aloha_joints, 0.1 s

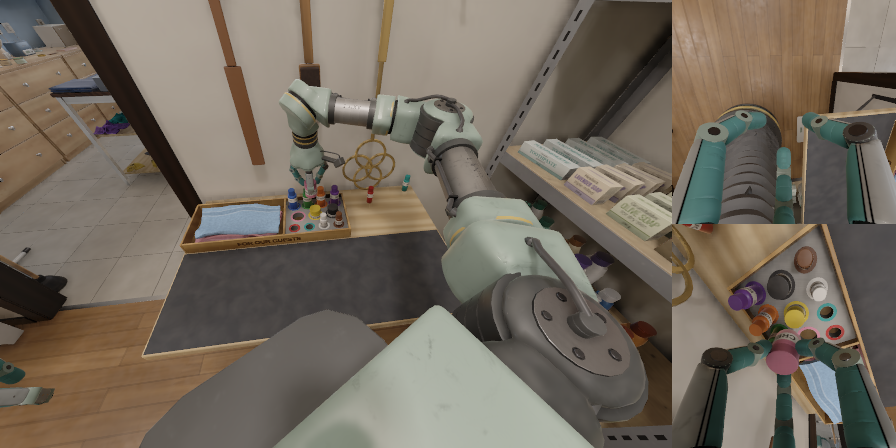R joints 96 45 -91 89 -132 109 96, 582 -305 147, 17 -10 -98, -3 99 -10, 30, tips 0 -24 146, 20 11 147, -19 11 147. L joints 127 64 -125 134 -116 89 41, 390 301 145, 18 1 -98, 98 1 18, 48, tips 0 32 147, 27 -16 147, -28 -16 147. Torso joints 268. Base. Head -36 46. Camera 91 -47 545, 56 -41 -72, -58 -81 0
[2.213, 1.112, -2.183, 2.338, -2.019, 1.547, 0.719, 0.34, 0.000, 0.032, 0.147, 0.027, -0.016, 0.147, -0.028, -0.016, 0.147, 1.681, 0.789, -1.593, 1.561, -2.300, 1.906, 1.682, 0.21, 0.000, -0.024, 0.146, 0.020, 0.011, 0.147, -0.019, 0.011, 0.147, 0.268, 0.000, 0.000, 0.000, -0.621, 0.800]

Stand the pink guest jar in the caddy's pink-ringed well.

[2.213, 1.112, -2.183, 2.338, -2.019, 1.547, 0.719, 0.34, 0.000, 0.032, 0.147, 0.027, -0.016, 0.147, -0.027, -0.016, 0.147, 1.650, 0.734, -1.580, 1.544, -2.313, 1.890, 1.740, 0.11, 0.000, -0.015, 0.143, 0.009, 0.005, 0.141, -0.007, 0.005, 0.142, 0.268, 0.000, 0.000, 0.001, -0.621, 0.800]
